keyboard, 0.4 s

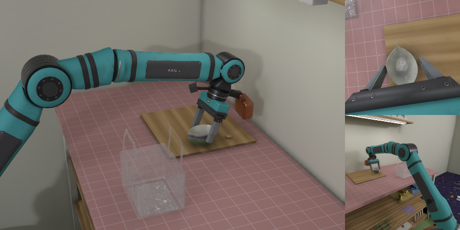R 92 743 1358, -34 93 -17, -44 0 90, 87. Camera 790, 0 45 89, 100 0 0

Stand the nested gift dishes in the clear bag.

> f1 x40
